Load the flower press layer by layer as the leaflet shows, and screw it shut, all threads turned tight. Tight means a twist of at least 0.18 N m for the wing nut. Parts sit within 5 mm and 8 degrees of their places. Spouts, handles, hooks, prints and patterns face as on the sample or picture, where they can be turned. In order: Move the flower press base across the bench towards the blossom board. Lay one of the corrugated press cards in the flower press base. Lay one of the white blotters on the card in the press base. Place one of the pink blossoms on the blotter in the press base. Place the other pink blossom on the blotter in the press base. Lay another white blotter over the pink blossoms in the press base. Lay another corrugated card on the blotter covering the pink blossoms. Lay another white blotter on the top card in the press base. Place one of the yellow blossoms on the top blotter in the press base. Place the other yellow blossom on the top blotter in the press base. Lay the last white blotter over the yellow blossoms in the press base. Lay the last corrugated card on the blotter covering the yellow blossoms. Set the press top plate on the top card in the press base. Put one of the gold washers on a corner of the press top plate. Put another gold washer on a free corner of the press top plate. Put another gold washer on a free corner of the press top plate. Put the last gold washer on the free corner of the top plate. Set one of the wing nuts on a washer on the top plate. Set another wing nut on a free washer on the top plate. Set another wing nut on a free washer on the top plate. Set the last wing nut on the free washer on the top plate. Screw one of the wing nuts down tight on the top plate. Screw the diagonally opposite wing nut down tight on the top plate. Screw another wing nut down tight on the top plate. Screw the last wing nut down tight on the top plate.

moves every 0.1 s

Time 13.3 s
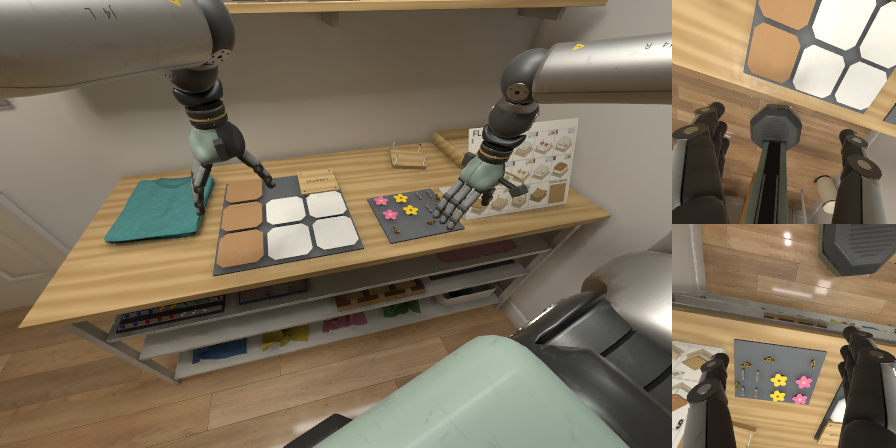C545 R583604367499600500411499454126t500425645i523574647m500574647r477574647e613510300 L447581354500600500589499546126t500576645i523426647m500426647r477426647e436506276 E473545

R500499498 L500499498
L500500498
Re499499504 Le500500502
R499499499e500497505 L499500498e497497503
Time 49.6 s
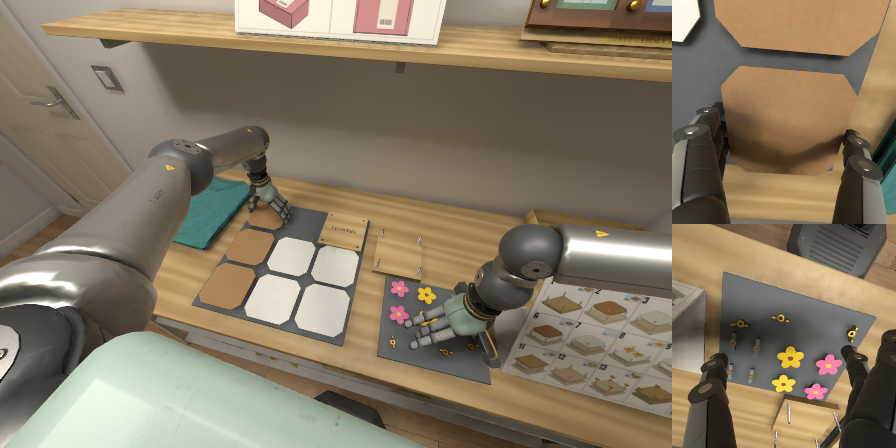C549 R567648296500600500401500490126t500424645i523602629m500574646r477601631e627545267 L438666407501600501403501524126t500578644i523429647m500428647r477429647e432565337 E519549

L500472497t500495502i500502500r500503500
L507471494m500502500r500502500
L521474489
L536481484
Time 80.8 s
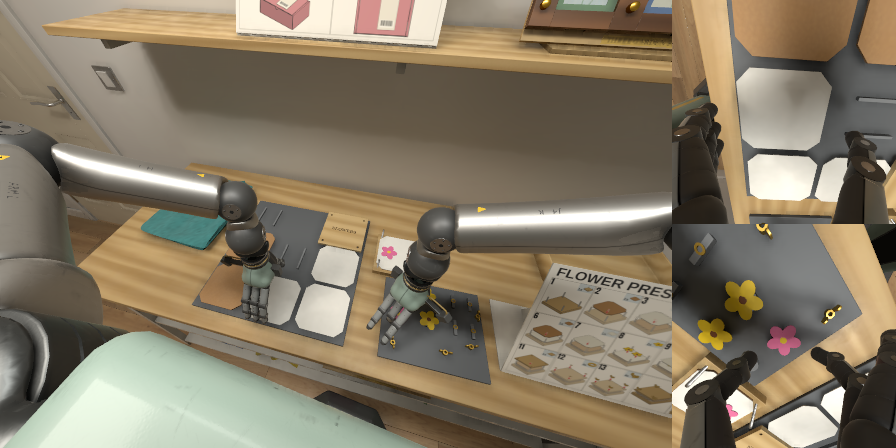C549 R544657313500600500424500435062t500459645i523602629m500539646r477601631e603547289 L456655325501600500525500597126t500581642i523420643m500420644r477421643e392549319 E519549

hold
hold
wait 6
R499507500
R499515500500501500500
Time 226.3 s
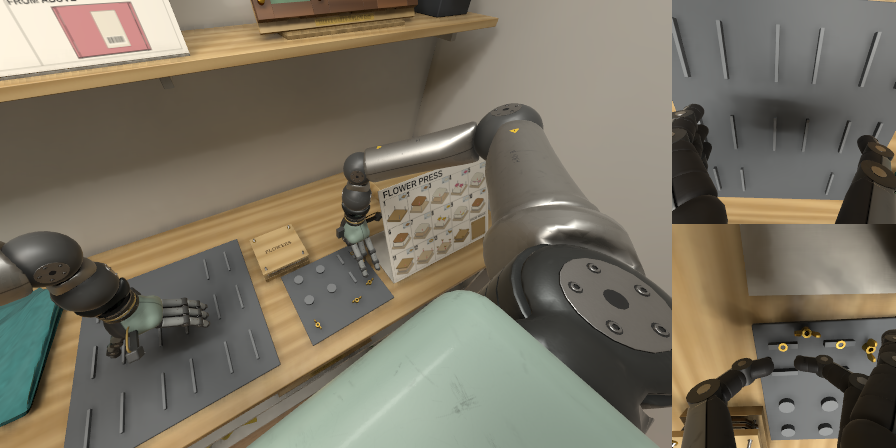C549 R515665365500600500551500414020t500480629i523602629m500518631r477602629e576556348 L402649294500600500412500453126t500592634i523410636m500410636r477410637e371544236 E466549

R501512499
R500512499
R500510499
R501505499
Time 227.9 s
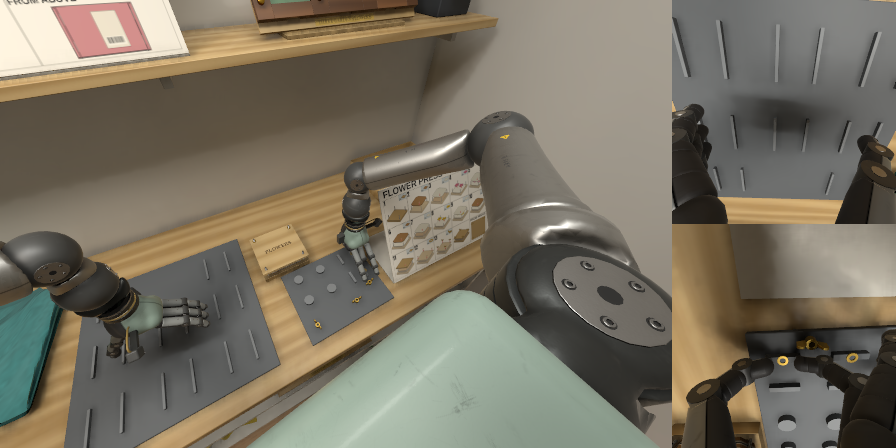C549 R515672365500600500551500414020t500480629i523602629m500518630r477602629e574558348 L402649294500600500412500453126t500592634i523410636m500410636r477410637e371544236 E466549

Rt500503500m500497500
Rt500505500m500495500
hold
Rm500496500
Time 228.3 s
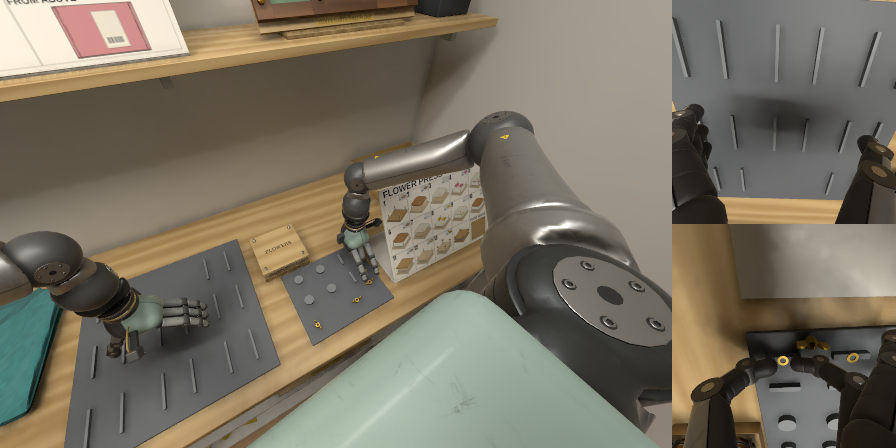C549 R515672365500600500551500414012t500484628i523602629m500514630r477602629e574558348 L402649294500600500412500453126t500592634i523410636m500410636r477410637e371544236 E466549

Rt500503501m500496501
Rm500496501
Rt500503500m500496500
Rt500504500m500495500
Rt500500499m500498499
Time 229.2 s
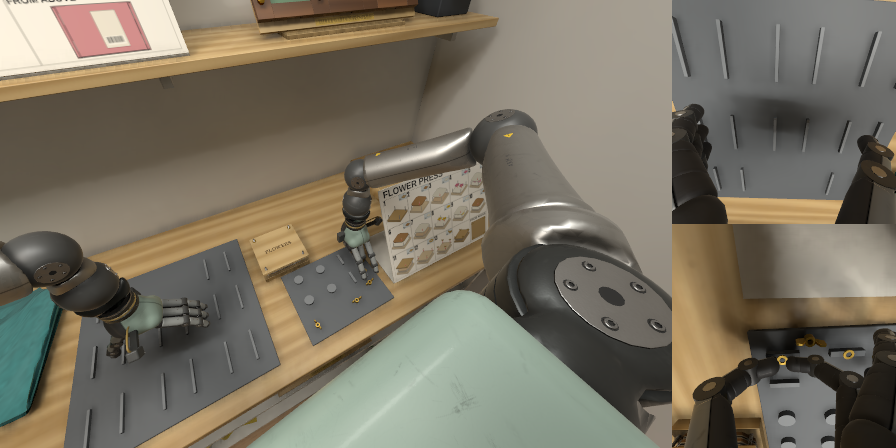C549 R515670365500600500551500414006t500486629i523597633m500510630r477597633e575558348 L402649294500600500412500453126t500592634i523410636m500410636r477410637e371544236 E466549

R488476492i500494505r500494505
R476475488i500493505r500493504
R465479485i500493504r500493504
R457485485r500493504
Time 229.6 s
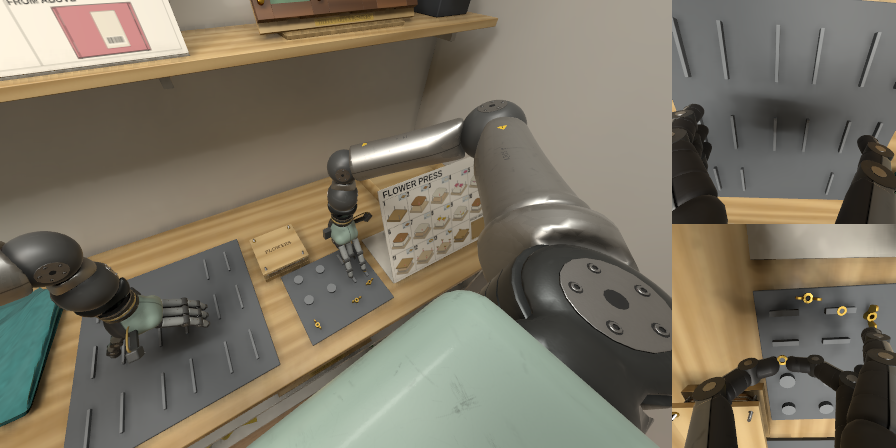C549 R502659360500600500551500414006t500486629i523588640m500510631r477588639e570555350 L402649294500600500412500453126t500592634i523410636m500410636r477410637e371544236 E466549

R451489485i500495503r500495503e454496509
R450492485i500495503r500495503e451498507
R448492485e449500504
R449492485e450500502
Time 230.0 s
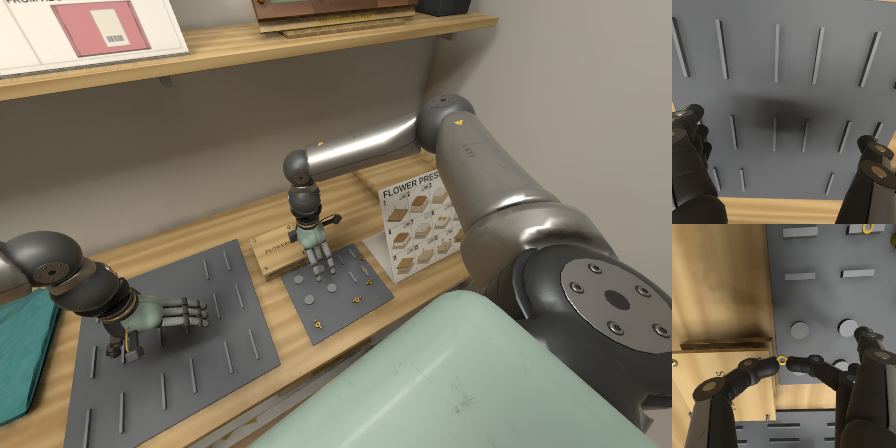C549 R480656354500600499551499414006t500486629i523583643m500510630r477583642e550553353 L402648294500600500412500453126t500592634i523410636m500410636r477410637e371543236 E466549

R449492485500500501500e451500498
R450492485e451498495
R451492485e448490491 Le501498502
R453495486e450492488
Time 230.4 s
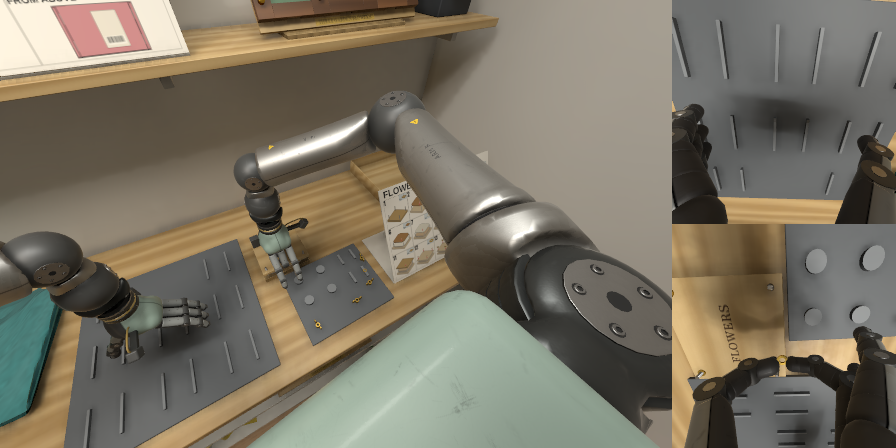C549 R458653347500600499551499414006t500486629i523583643m500510630r477583643e528551350 L402649294500600500412500453126t500592634i523410636m500410636r477410637e371543236 E466549

R461498489e459499487
R473504492
R490510497
R500510500
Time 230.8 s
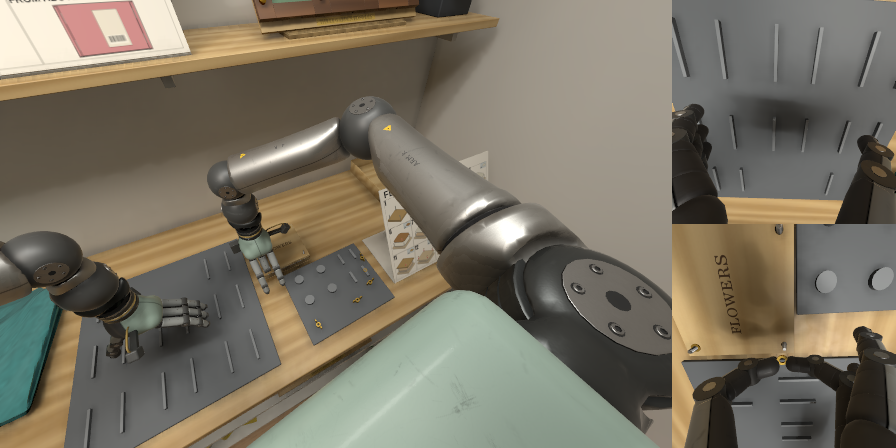C549 R448656345499600499551499414006t500486629i523583643m500510630r477583643e516552347 L403649294500600500412500453126t500592634i523410636m500410636r477410637e372543236 E466549

R503505500
hold
hold
hold
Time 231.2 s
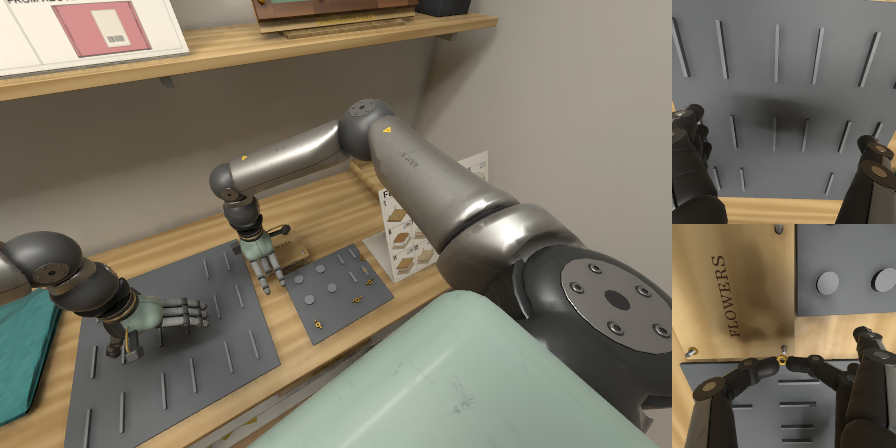C549 R448656345499600499551500414006t500486629i523583643m500510630r477583643e516553347 L402648294500600500412500453126t500592634i523410636m500410636r477410637e372543236 E466549

hold
hold
R502500500
hold
hold
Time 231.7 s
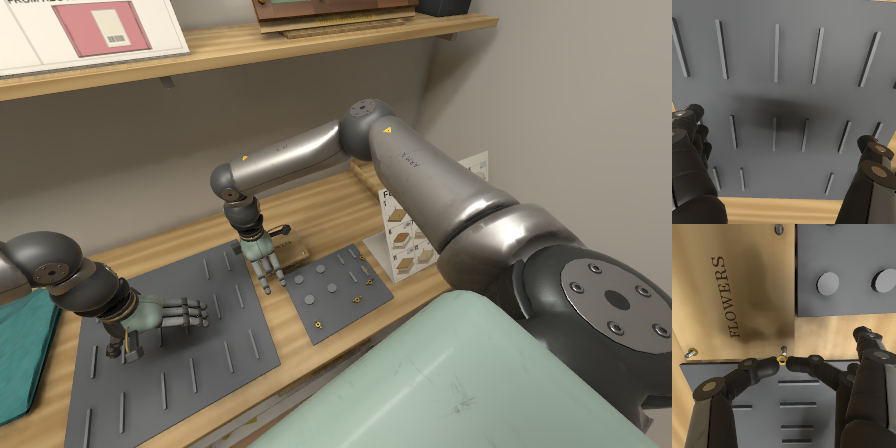C549 R449657345499600499551500414006t500486629i523583643m500510630r477583643e516553347 L402649294500600500412500453126t500592634i523410636m500410636r477410637e372543236 E466549

R501499499
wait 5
R501503498
R501507497
R501507498
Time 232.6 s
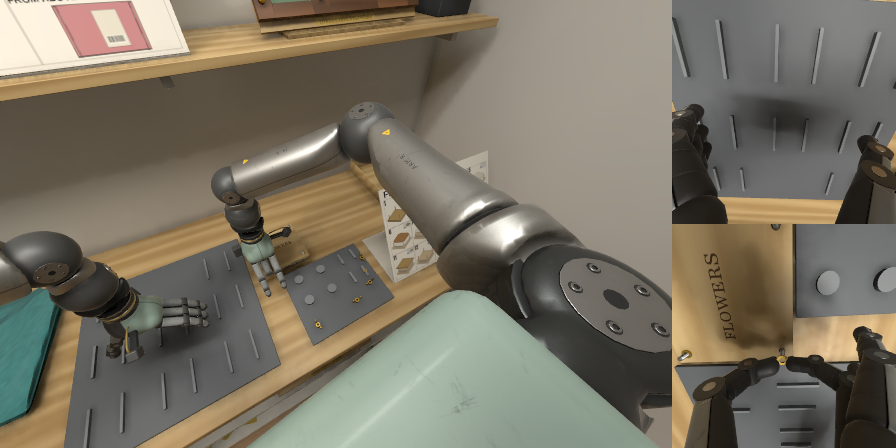C549 R449658344499600499551500414006t500486629i523583643m500510630r477583643e516554347 L402649294500600500412500453126t500592634i523410636m500410636r477410637e372543236 E466549

R501506499
R501505499
R501504499
hold
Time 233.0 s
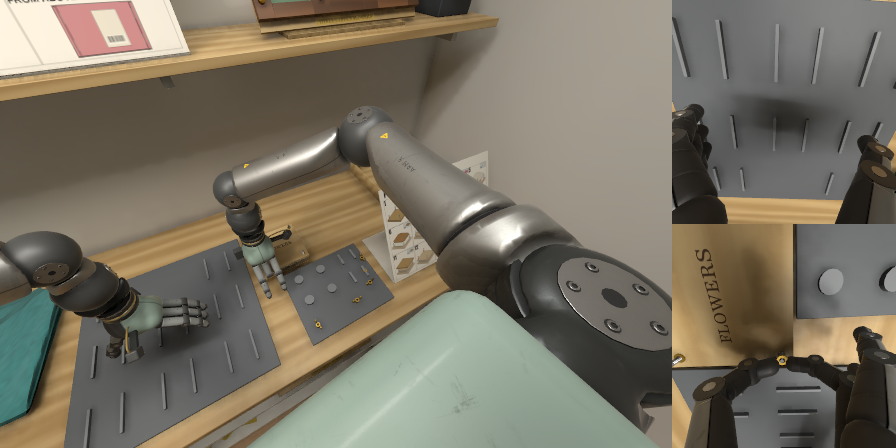C549 R449661344499600499551500414006t500486629i523583643m500510630r477583643e515555346 L402649294500600500412500453126t500592634i523410636m500410636r477410637e372543236 E466549

hold
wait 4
Rt500502499m500497499
Rt500499500m500499500
Rm500501500
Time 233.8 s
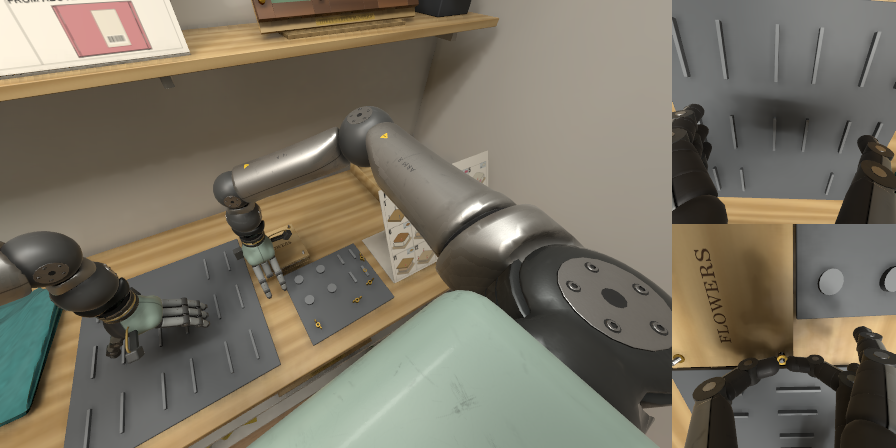C549 R449661344499600499551500414006t500486629i523583643m500510631r477583643e515556346 L402649294500600500412500453126t500592634i523410636m500410636r477410637e372543236 E466549

hold
Rt500498500i500502499m500503500r500502499
R501498500t500495500i500511493m500507500r500511494
R501492500t500495500i500513491m500507500r500515491
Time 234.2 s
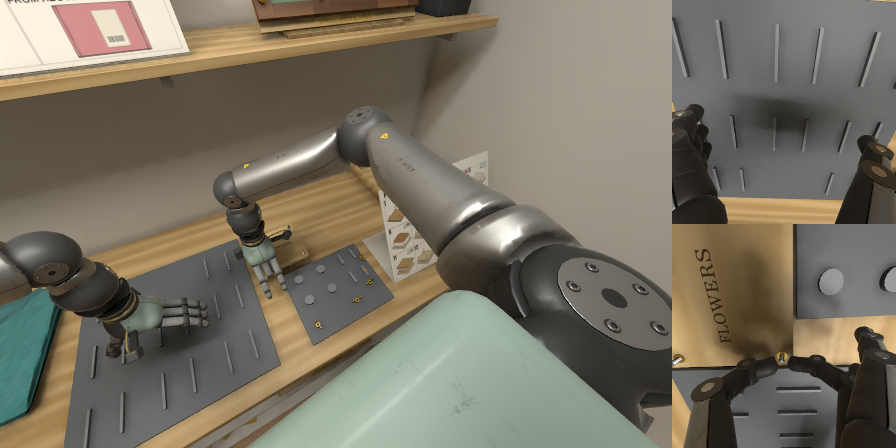C549 R449661344499600499551500414011t500484629i523586641m500513631r477587641e515556346 L402649294500600500412500453126t500592634i523410636m500410636r477410637e372543236 E466549

R502484499500501500500i500513491r500512491
R506480499500506500500i500510493m500503500
R512481499500513500500i500507495r500504497
R520489499500524500500i500504497e518497506
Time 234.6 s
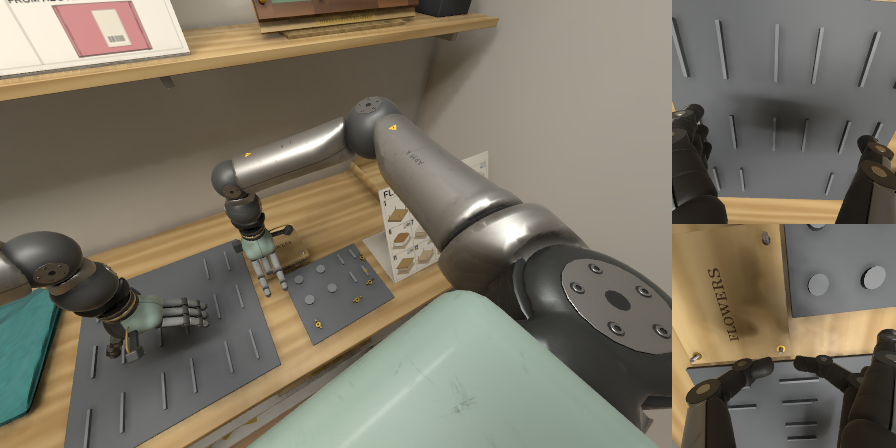C549 R451654344499600499542500409020t500480629i523601631m500518631r477596635e519552348 L403649294500600500412500453126t500592634i523410636m500410636r477410637e372543236 E466549

R527498500500532500500e522495507 Le501500502
R530502499500535500500r500504497e524498508
R531502499500537500500r500504496e527505507 Le500503501
R531503499500538500500e528509506
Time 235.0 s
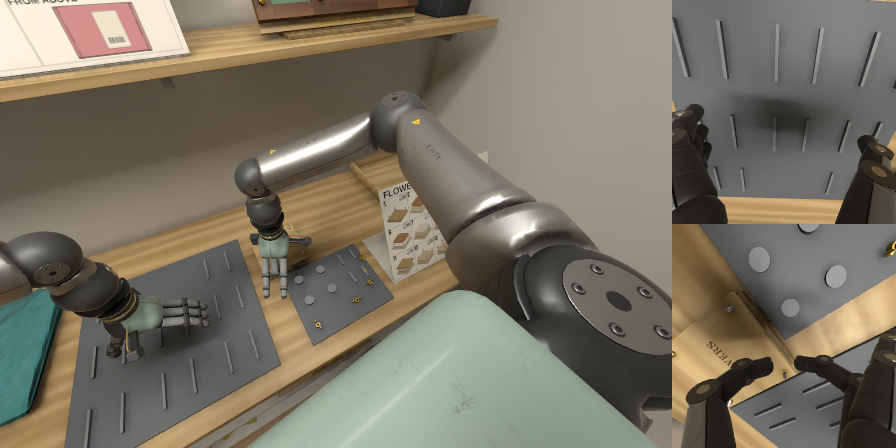C549 R461654344499600500499500400020t500480629i523602630m500518631r477600632e531552351 L402649294500600500412500453126t500592634i523410636m500410636r477410637e372543236 E466549

R531503498499537500500e528509505
R530502498499536500500e530509503
R530502499500537500500e529508502
R531503499500537500500e528507501
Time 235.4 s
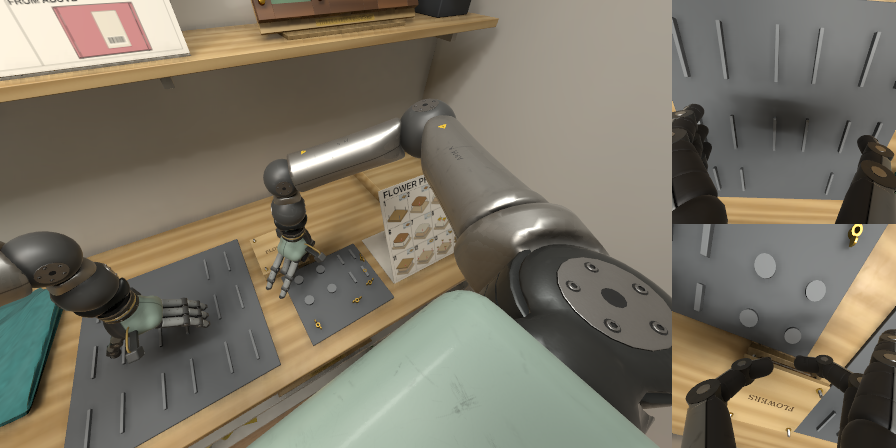C549 R475655344499600499445499416021t500480629i523602630m500518631r477602629e544556353 L402649294500600500412500453126t500592634i523410636m500410636r477410637e371544236 E466549

R530503499500537500500e525497500 Le501500502
R530503498500537500500e524495499 Le501501502
R529502498500537500500e527501498
R530502498499537500500e529505497
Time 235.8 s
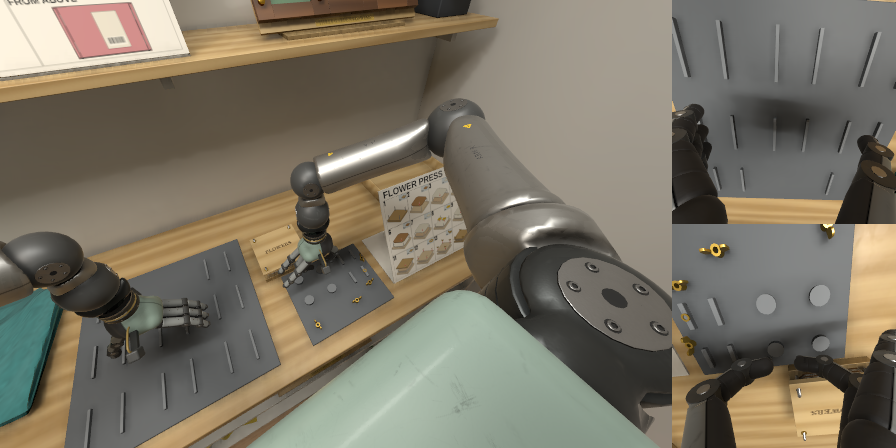C549 R489658344499600500406499465021t500480629i523602630m500518631r477602629e556556352 L402650294500600500412500453126t500592634i523410636m500410636r477410637e371544236 E466549

R530503499499537500500e529505496
R531503499500537500500e528504495
R529501499500537500500
R529503499500537500500
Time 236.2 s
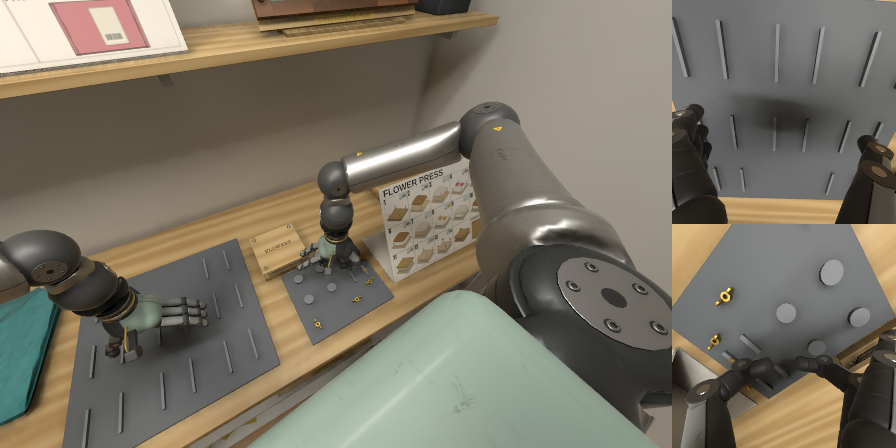C549 R502657343499600499402499521021t500480629i523602630m500518631r477602629e570556350 L402648294500600500412500453126t500592634i523410636m500410636r477410637e371543236 E466549

R529504500500535500500
R531506503499527500500
R530508506499518500500
R525508508500510500500
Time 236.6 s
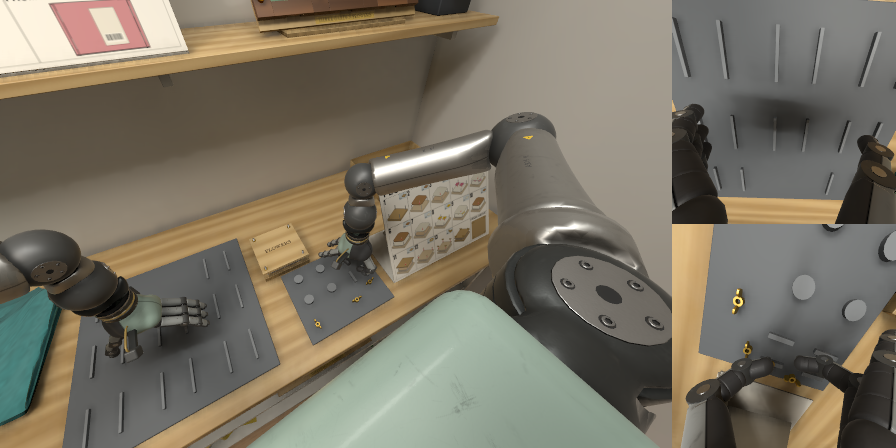C549 R516660345499600499420500560021t500480629i523602630m500518631r477602629e583558345 L402648294500600500412500453126t500592634i523410636m500410636r477410637e371543236 E466549

R517506506
R509503503
hold
hold
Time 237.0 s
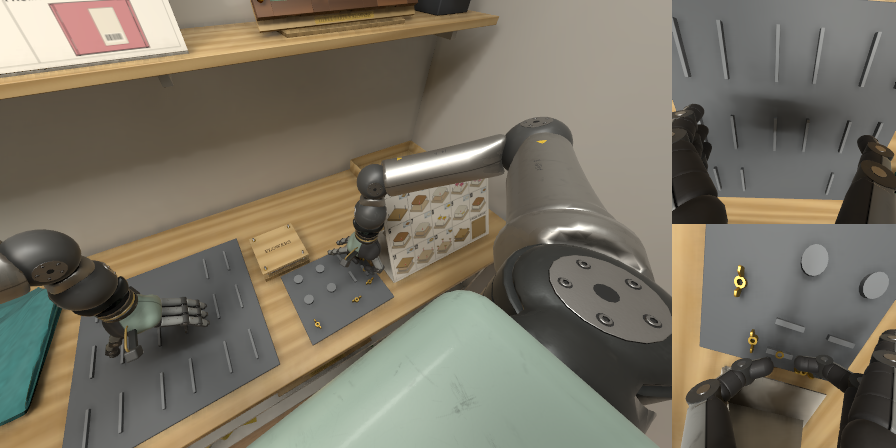C549 R520662347499600499421500562021t500480629i523602630m500518631r477602629e587559343 L402648294500600500412500453126t500592634i523410636m500410636r477410637e371543236 E466549

hold
hold
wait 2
R499499499
hold
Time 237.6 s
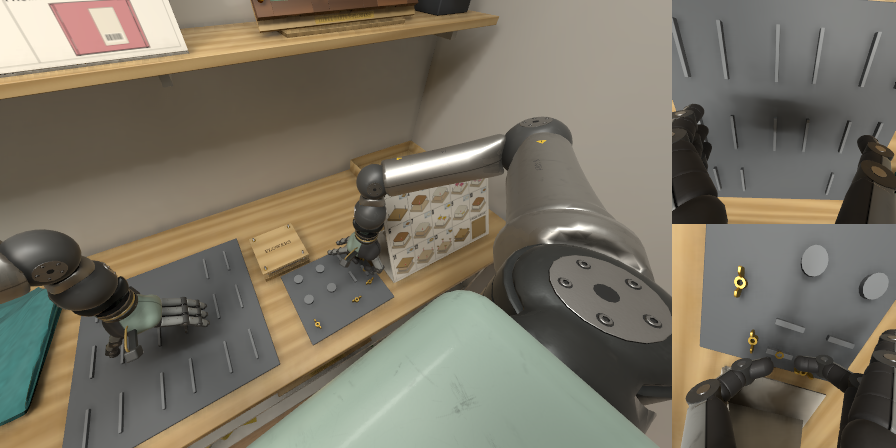C549 R520662347499600499421500561021t500480629i523602630m500518631r477602629e587559343 L402648294500600500412500453126t500592634i523410636m500410636r477410637e371543236 E466549

hold
hold
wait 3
R505503501
R510508504
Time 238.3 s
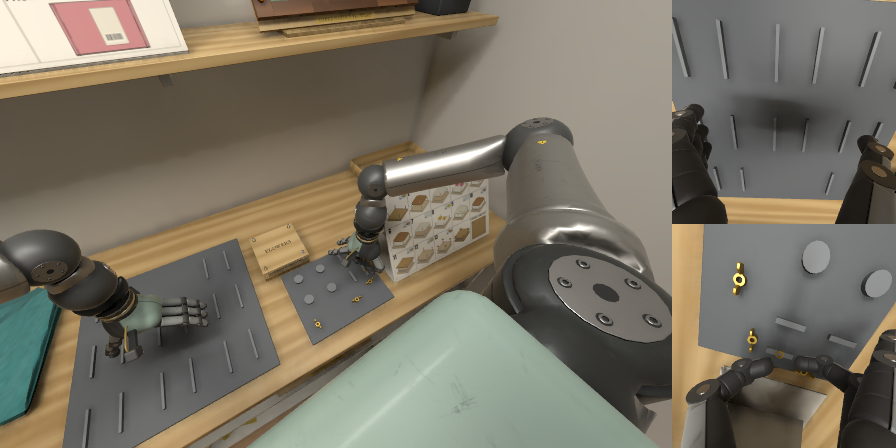C549 R522663348499600499421500561021t500480629i523602630m500518631r477602629e588559343 L402648294500600500412500453126t500592634i523410636m500410636r477410637e371543236 E466549

R509512503e501501499
R505514501
R502513500
R501512499
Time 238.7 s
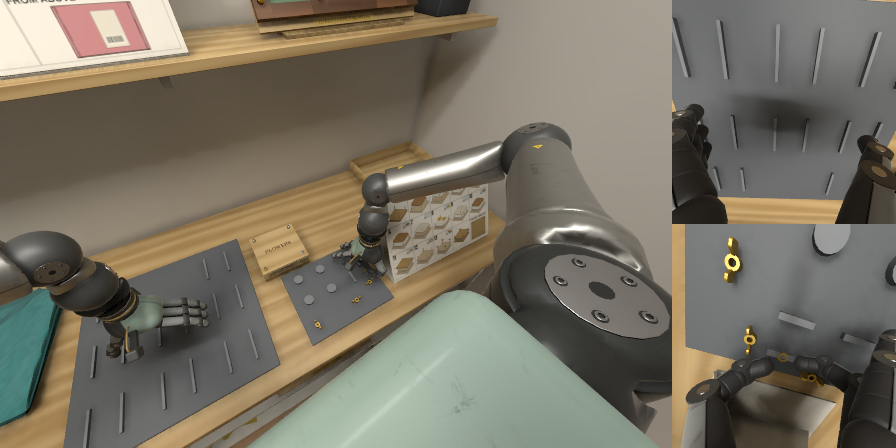C549 R524669349499600499421500561021t500480629i523602630m500518631r477602629e588561342 L402648294500600500412500453126t500592634i523410636m500410636r477410637e371544236 E466549

R500506499
hold
R500499499
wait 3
R500500499
hold
Rt500501500
hold
hold
R500500499
hold
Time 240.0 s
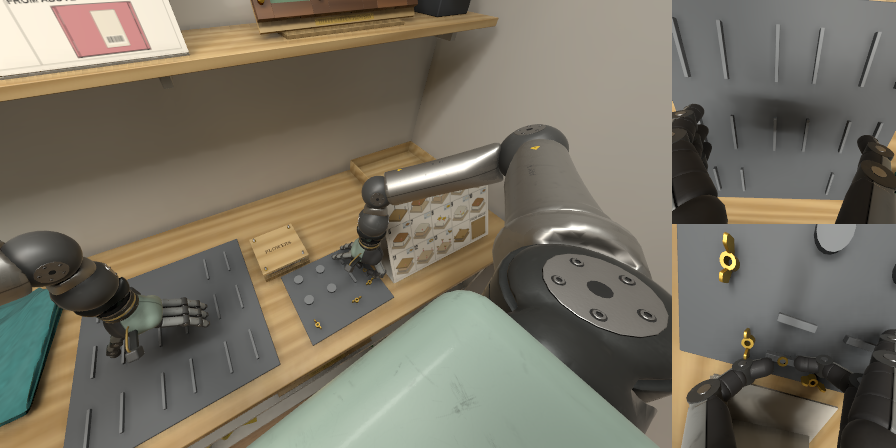C549 R524671349499600499421500561020t500480629i523602630m500518630r477602629e587562343 L402648294500600500412500453126t500592634i523410636m500410636r477410637e371544236 E466549

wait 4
Rt500503500m500497500
Rt500504500m500495500
Rt500504500
Rt500504500m500495500
R500500499m500495500
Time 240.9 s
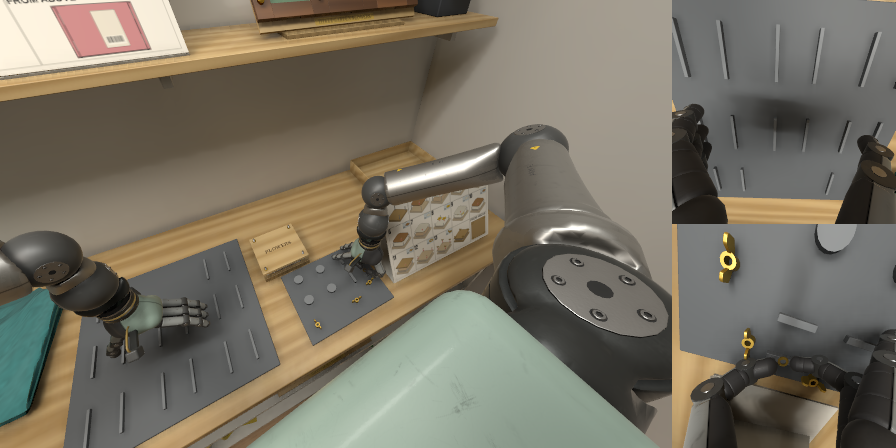C549 R524671349499600499421500561011t500484628i523602630m500513630r477602629e587562343 L402648294500600500412500453126t500592634i523410636m500410636r477410637e371544236 E466549

Rt500503500m500495500
Rt500503500m500495500
Rt500503500m500496500
Rt500500499m500498499
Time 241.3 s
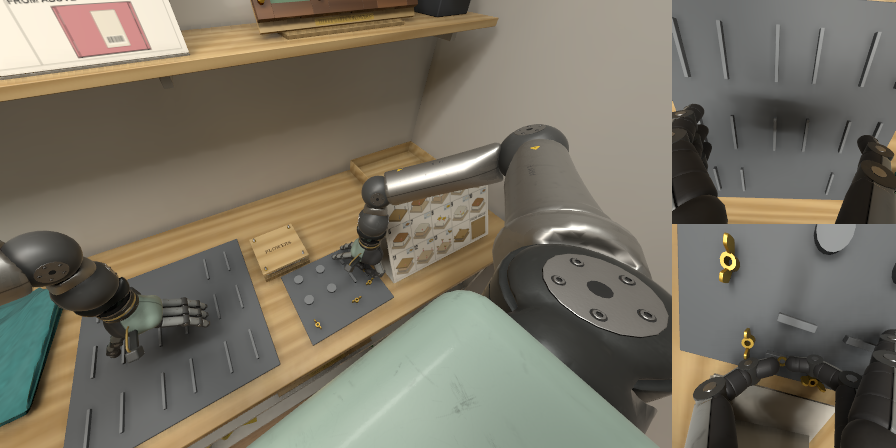C549 R524671349499600499421500561005t500486629i523602630m500509631r477602629e587562343 L402648295500600500412500453126t500592634i523410636m500410636r477410637e371544236 E466549

Rt500502498i500498502m500496497r500497503
R500497499i500494505r500494505
R500491499t500503499i500493506m500495498r500494505
R496483497i500493505r500494505
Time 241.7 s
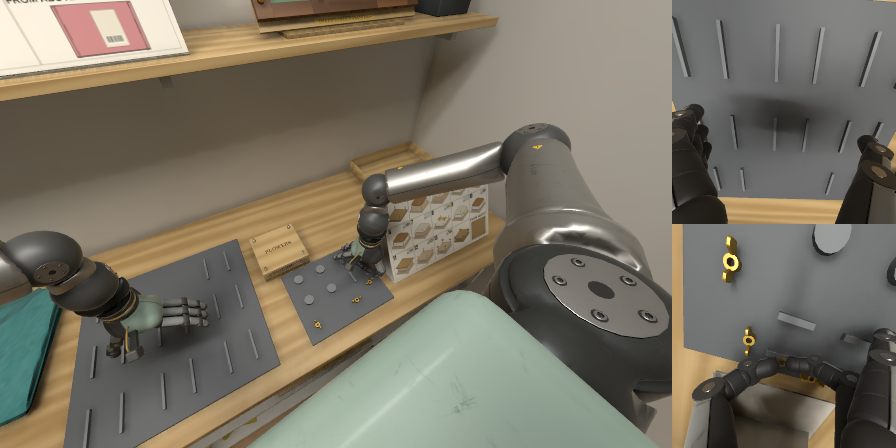C549 R523669349499600499421500561005t500486629i523596635m500509630r477597634e588561342 L402648294500600500412500453126t500592634i523410636m500410636r477410637e371544236 E466549

R488477492i500495504r500494505
R482478491500498499500t500504498i500496503r500493505
R478482493500494499500i500496503m500495497r500494504
R479488496500489500500i500498501
